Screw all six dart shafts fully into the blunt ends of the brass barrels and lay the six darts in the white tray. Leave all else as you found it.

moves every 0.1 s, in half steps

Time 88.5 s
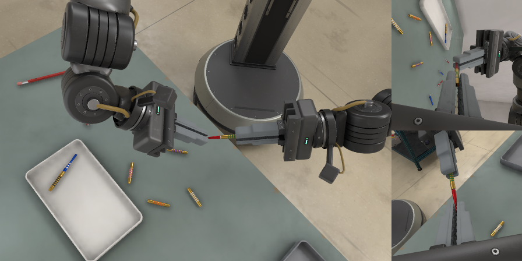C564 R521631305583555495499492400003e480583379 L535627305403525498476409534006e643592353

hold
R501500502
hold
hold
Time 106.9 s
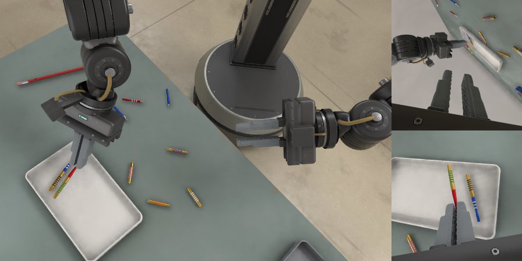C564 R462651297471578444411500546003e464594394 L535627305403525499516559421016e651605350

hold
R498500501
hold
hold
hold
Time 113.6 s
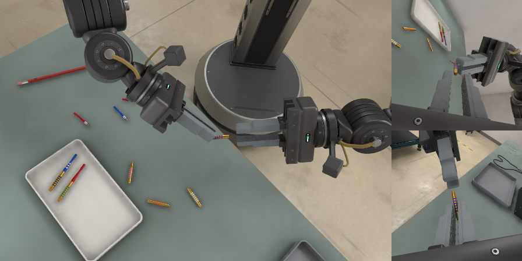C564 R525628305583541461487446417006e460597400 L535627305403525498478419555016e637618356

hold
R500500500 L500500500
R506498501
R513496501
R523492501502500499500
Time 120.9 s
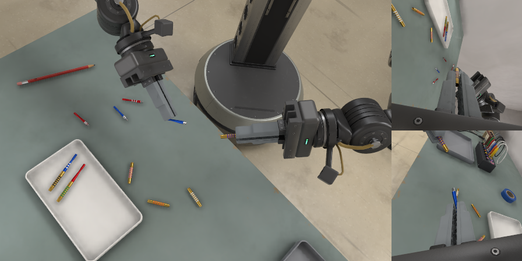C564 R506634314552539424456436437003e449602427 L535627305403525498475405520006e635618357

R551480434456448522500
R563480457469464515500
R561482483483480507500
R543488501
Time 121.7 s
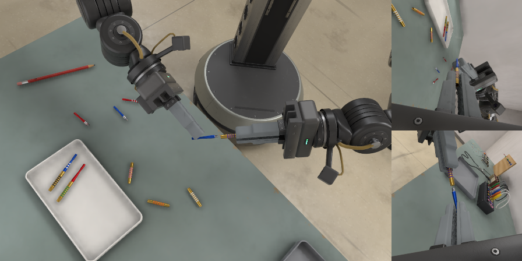C564 R519630306568529432480419445003e453602414 L535627305403525498475405520006e635618357

R504498499501500502500
R507498500501502502500
R506498498501502502500
hold
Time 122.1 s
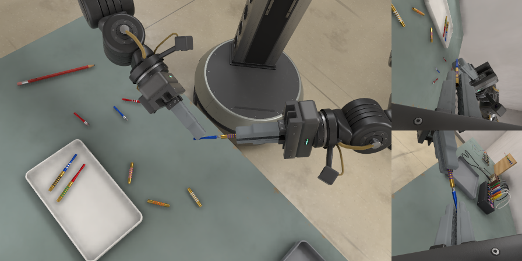C564 R520630305567530432480419445003e453602413 L535627305403525498475405520006e635618357

R503498500
R506498501
R506498501
R506498501 L501500502493502500500
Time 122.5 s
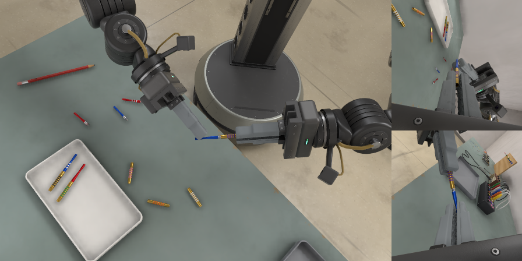C564 R521630305567530432480419445003e454602413 L535627305403525498475405520006e635618357

R503498500507498500500 L501500502456512500500
R503498500513496501500 L500500500413522499500
R502498499517496500500 L500498500386530499500
R503498500517496500500 L500498500380532498500
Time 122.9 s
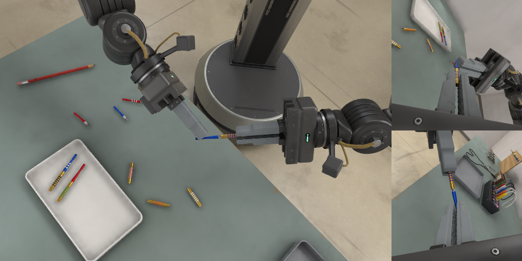C564 R521630305568535436482423439003e454600412 L535627305403525498480426564006e637618356

R502500499518496501500 L500500500377532498500
R502500499518494501500 L500500500378530499500
R502500499519494499500 L500500500380530498500
R503498500519496499500 L501498502380530498500e531490488
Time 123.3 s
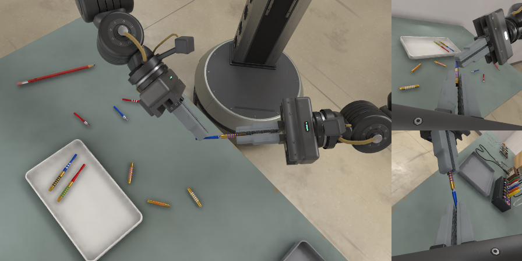C564 R521630305570543443484431429003e456598408 L535627305403525498497496600006e641618354

R503498500517496500500 L500498503378532499500
R503498500518496501500 L500500503378532499500
R502500499517496500500 L500500500380532498500
R502500499517496500500 L500500500380532498500
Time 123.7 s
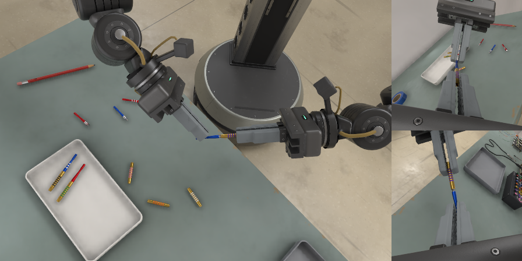C564 R521629305571550450486441421003e458594404 L535627305403525498516570570006e646615352

R502500499517496500500 L498500501380532498500
R502498499517496500500 L498500501380530498500
R502498499517496500500 L500500500380530498500
R502498499517494500500 L501500502378532499500
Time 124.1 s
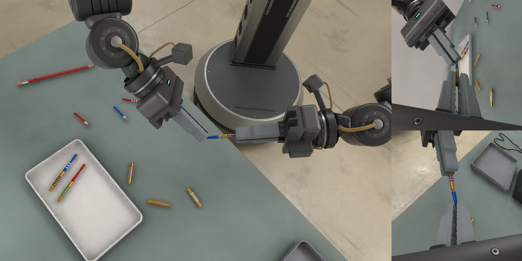C564 R521629305573555459489450414003e461591399 L535627305403525498525597493006e650610351

R502500499517494500500 L501500502380532498500
R502498499518496501500 L500500500380532498500
R502498499518496501500 L500500500380532498500
R502498499518496501500 L500500500378532499500
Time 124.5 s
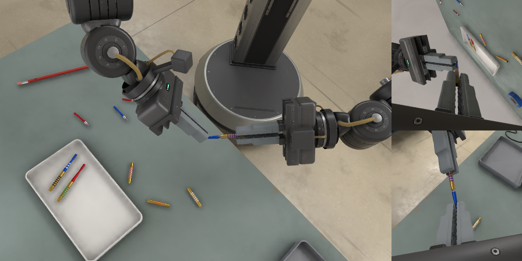C564 R521629305573560468492461408003e466587394 L535627305403525498517560422006e651605350

R502500499519496499500 L500500500377532498500
R502500499519496499500 L500500500377532498500
R500500500517496500500 L498500501380532498500
R500498500517494500500 L498500501380532498500
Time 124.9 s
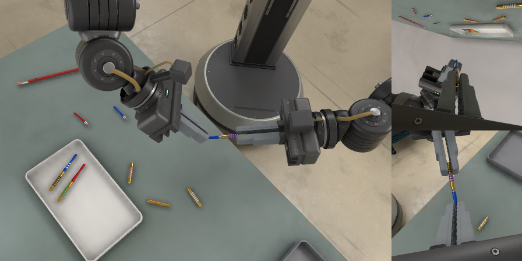C564 R521629305574563478495473404003e471583388 L535627305403525498497483401006e651600350

R503500500517496500500 L501500502380532498500
R502498499517496500500 L500500500378532499500
R502500499518496501500 L500500500378532499500
R500500500520494500500 L498500501378532499500
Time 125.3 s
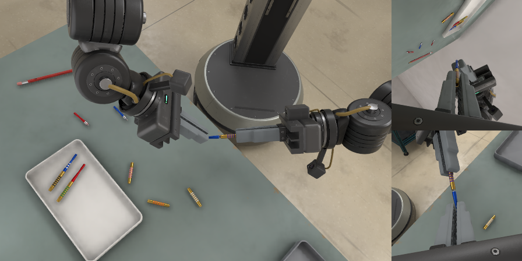C564 R521629305575565488498484401003e479579381 L535627305403525498480418446006e648595351

R503500500519494499500 L501500502379532497500
R502498499517496500500 L500500500387528498500
L500500500426520500500
L500500500468510501500
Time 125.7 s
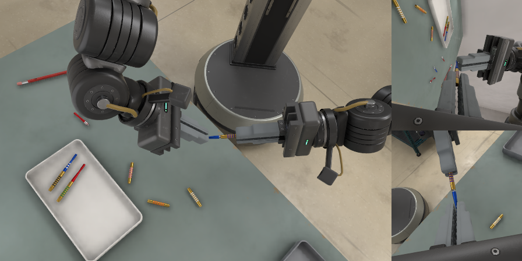C564 R521629305575566498501495400003e488576375 L535627305403525498475405517006e645592352

L498500501494502499500
L498500501
hold
hold
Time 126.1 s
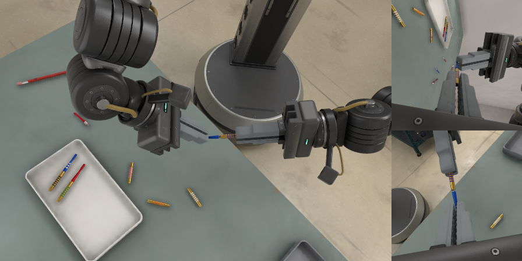C564 R521629305575566498501495400003e488576375 L535627305403525498475405520006e644592352

hold
hold
L498502501
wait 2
R503498500500500500510
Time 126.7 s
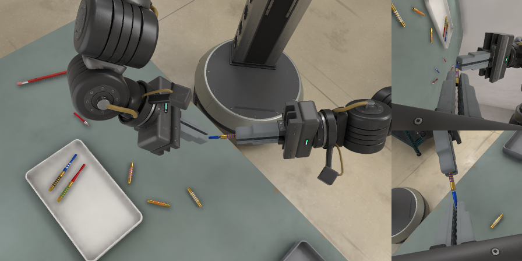C564 R521629305575566498501496400003e488576375 L535627305403525498475405520006e644592352

R501498502500500500509
hold
hold
R502502499
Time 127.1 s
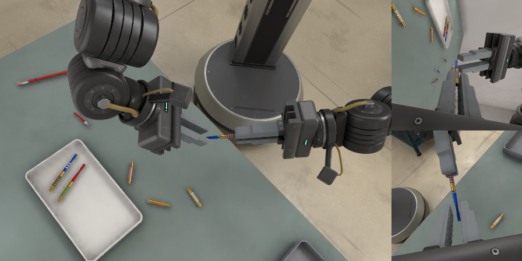C564 R521629305575566498501495400013e488576375 L535627305403525498475405520006e644592352

R502508499
R503510500
hold
hold
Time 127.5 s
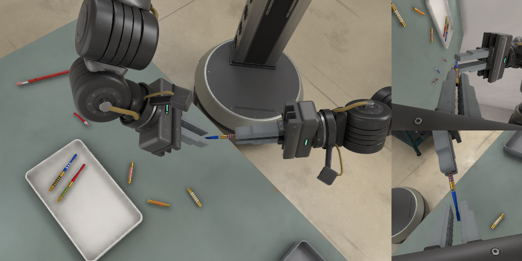C564 R521631305575566498501496400012e488577375 L535627305403525498475405520006e644592352

hold
R500500500500500500488
hold
hold
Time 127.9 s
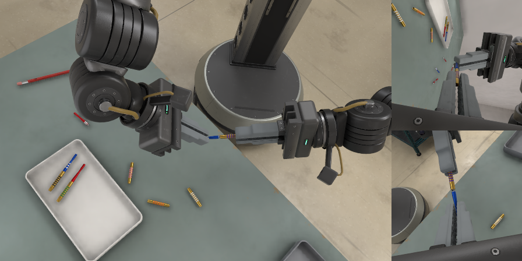C564 R521631305575566498501496400003e488577375 L535627305403525498475405520006e644592353

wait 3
L500498500500500500510
L500500500500500500507
hold
hold
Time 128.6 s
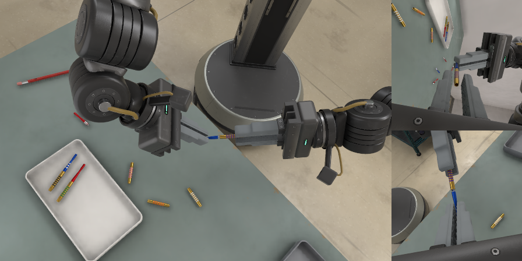C564 R521631305575566498501496400003e488577375 L534627305403525498475405520013e644592353

hold
hold
R502500499494500499500 L501498502524494500500
R502500499487504499500 L501498502567482501500
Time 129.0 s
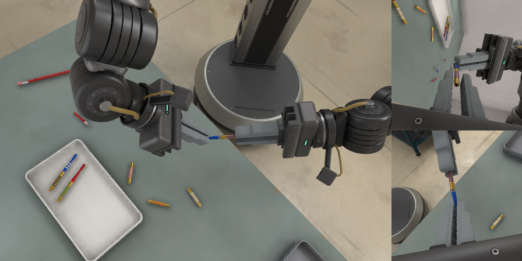C564 R522631305575566496501494400003e487577375 L535627305403526498474404510013e644592352

R500500500478506501500 L500498500603474502500
R498498501474506499500 L500500500618470503500
R498498501473506500500 L500498500620468502500
R500498500474508499500 L501500502622468501500
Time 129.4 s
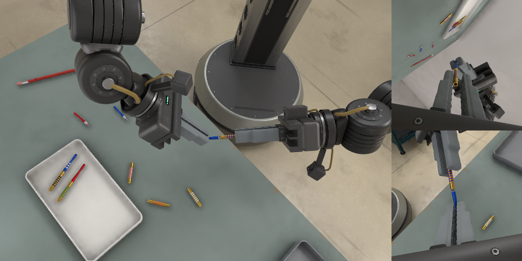C564 R521631305574565482497477403003e476582383 L534627305403525498482426435013e648596351

R500498500474508499500 L503500500620468502500
R500498500474506499500 L501500502620470502500
R499498498474506499500 L502498499620468502500
R500498500474506499500 L500498500620470502500
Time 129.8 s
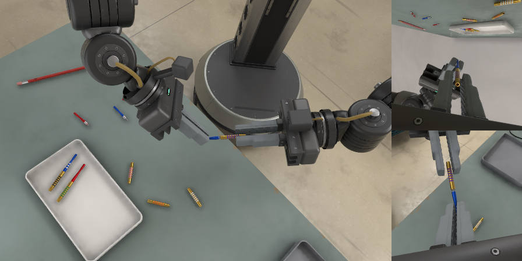C564 R521631304574560468492461408003e467588392 L535627305403525498501497400013e651601350

R500500500474508499500 L500500500620468502500e503520498
R500498500474506499500 L500500500622468501500
R500500500474506499500 L500500500619470500500
R500498500474506499500 L500498500620470502500
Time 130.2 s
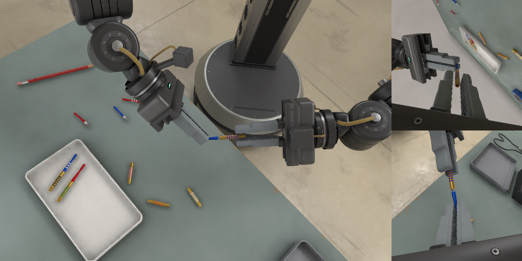C564 R521631304572553456488446417003e461594399 L535627305403525499519570431013e651605350

R501500502474508499500 L501500502620470502500
R500498500474508499500 L500500503622468501500
R498498501474506499500 L501500502619468500500
R500498500474506499500 L500498500619470500500
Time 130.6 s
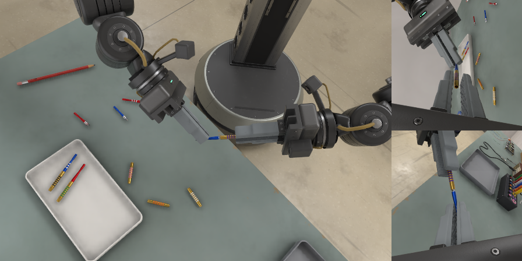C564 R521630304570544444484433428003e457598406 L535627305403525498525597507013e650611351

R500500500473506500500 L502500499622470501500
R500500500474506499500 L500500500622470501500
R500498500474506499500 L498500501622468501500
R500498500474508499500 L500498500619468500500
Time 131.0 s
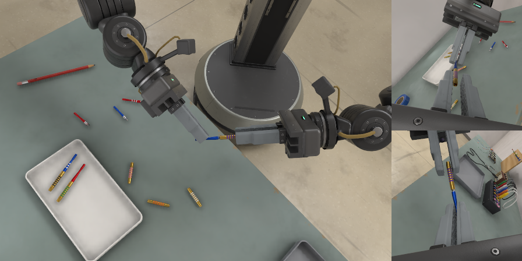C564 R521630304568533434481422441003e455603411 L535627305403525498514559579013e646615352

R501500502473508500500 L501498502620468502500
R501500502473506500500 L501500502620470502500
R500500500474506499500 L500502500620470502500
R502498499474506499500 L500500500620470502500
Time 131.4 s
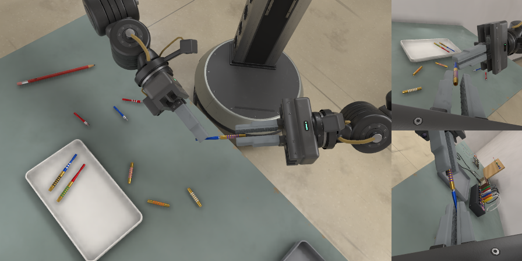C564 R521630304564521426478413456003e453607414 L535627305403525498494484598013e641617354

R500500500480506500500 L500500500597474501500
L501500502554486500500
hold
hold
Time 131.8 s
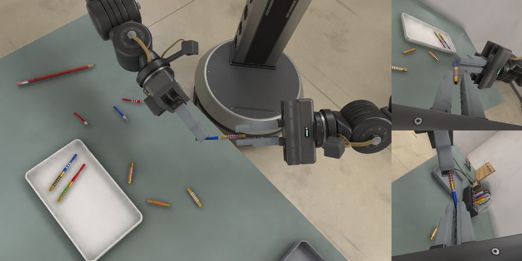C564 R521630304563516424477410463003e453609415 L535627305403525498486451586013e639618355

L500498500498500501487
hold
L500500500500500500500
hold
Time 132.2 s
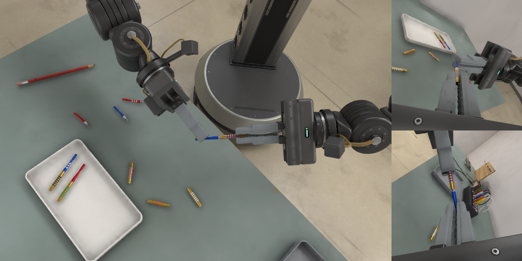C564 R521630304563516424477410463003e453609415 L535627305403525498486451586005e639618355

R500500500506498501500 L500498500474506499500
R500500500513496501500 L500498500433518499500
R503500500520494500500 L500498500396528499500
R503500500526494501500 L503498500383532499500
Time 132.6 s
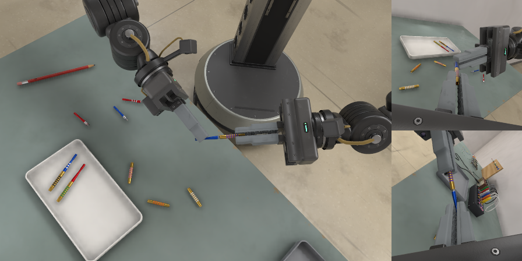C564 R521630304565523428479414454003e453607414 L535627305403525498497496600005e641617354

R503500500527494500500 L501498502378532499500
R502500499526494501500 L501498502378530499500
R502500499524494500500 L501500502380530498500
R502500499526494501500 L500498503380532498500
